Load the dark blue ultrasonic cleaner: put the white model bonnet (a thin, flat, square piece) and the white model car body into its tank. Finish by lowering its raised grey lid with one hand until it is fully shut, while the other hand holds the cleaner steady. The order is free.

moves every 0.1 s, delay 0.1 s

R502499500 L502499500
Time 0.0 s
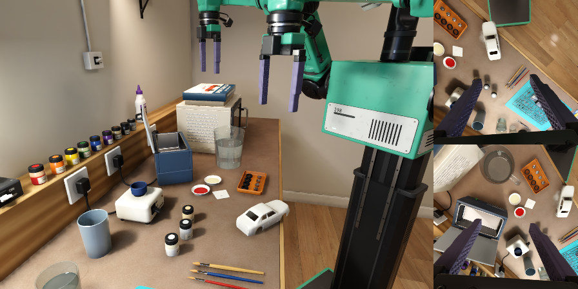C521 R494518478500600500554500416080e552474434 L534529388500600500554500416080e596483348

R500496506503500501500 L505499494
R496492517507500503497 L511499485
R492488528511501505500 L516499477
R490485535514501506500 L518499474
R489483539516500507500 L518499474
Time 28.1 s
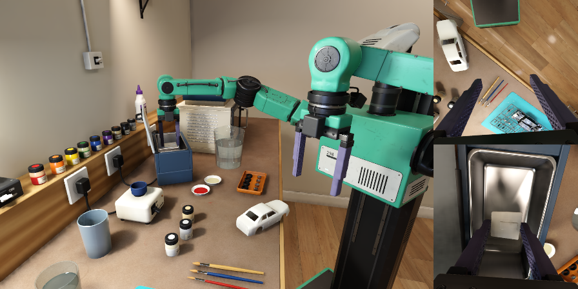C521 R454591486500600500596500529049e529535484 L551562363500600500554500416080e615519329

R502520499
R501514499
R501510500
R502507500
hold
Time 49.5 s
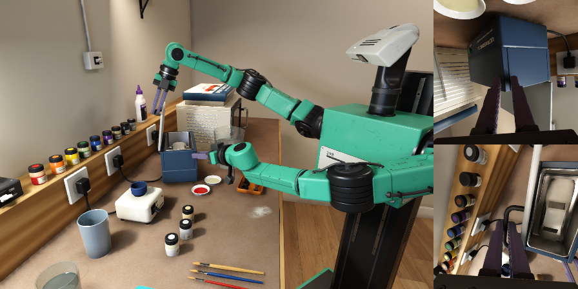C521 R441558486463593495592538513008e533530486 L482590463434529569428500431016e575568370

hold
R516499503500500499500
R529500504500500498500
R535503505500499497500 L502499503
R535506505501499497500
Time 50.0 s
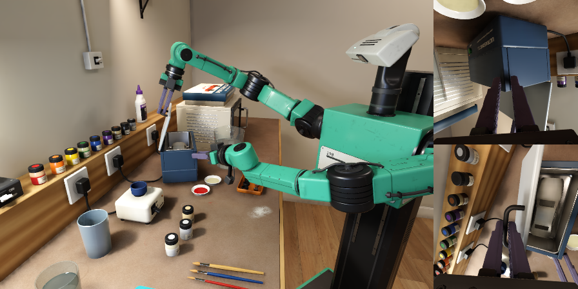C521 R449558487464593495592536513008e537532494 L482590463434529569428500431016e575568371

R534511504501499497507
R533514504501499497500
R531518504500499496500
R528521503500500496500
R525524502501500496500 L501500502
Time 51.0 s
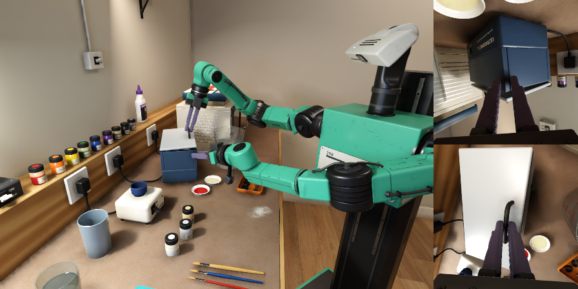C521 R472577491471596496595529514008e547564510 L481590464434529569428500431016e575568371

R505503499
hold
hold
R503502499499499499518
hold
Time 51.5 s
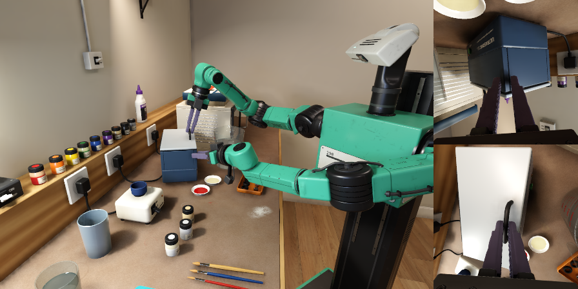C521 R473577491472596497595529513008e548564510 L481590464434529569428500431016e575568371

hold
R502500500500500499500
hold
hold
R502497500 L503498500500500500510
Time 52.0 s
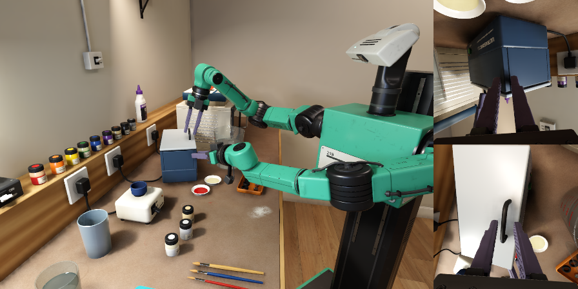C521 R474578491473596496595528514026e548564510 L481590464434529569428500431016e575568371

R504488501500500502500 L510493494
R507476501499500505500 L518486485
R510465500499501507500e503491503 L524480475e504482462
R511461500499501508500e506484506 L527477471e507479460
R509466500499500507500e506485505 L523481476500501500500e508483468
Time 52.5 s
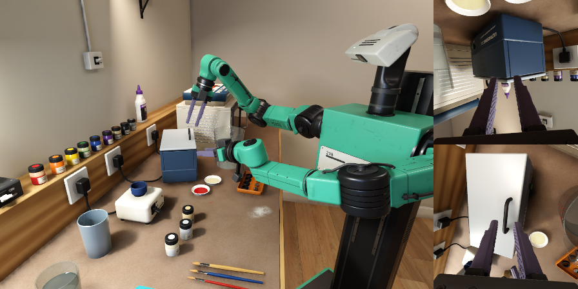C521 R476567492465594495593535513026e549563511 L489584457434529569428500431026e575564360

R506476501500500505500e503489503 L517486484e506488479
R503488501e501494501 L509494492e503494490
R501496500 Le500498498
hold
L501499499
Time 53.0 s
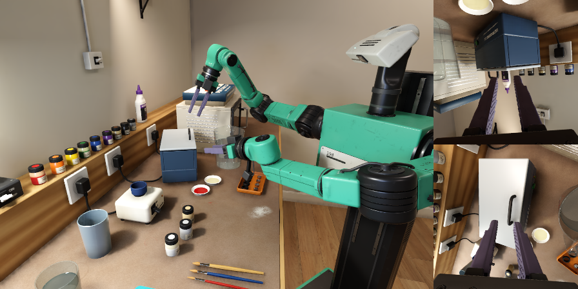C521 R478559492460592495591540512026e550558512 L495579451434529569427500431026e579559350

hold
hold
hold
L501499499
hold
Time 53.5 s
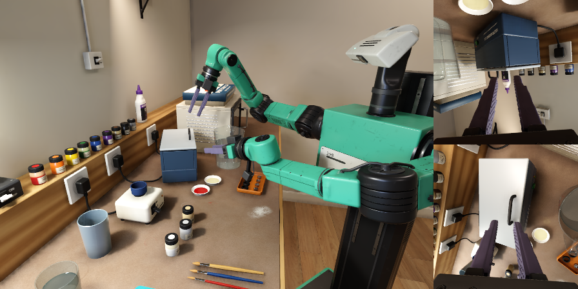C521 R478559492460592495591540512026e550558512 L495579451434529570427500431026e579559350

hold
hold
hold
hold
hold
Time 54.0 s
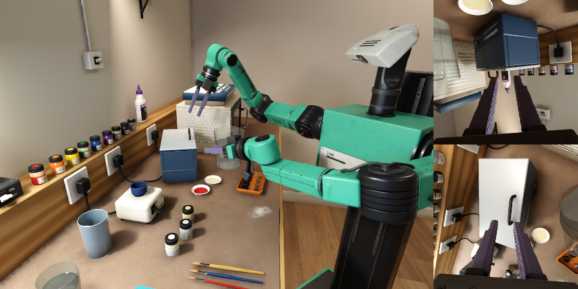C521 R478559492460592495591540512026e550558512 L495579450434529570427500431026e579559350

done
